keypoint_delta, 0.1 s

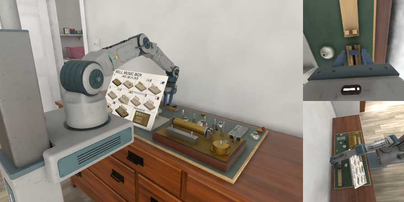R 110 410 1230, -11 99 10, 67 0 74, 50. Base. Camera 462, 0 31 95, 100 0 0

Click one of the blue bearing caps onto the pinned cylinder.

R500503500500499500500499500 B500500500
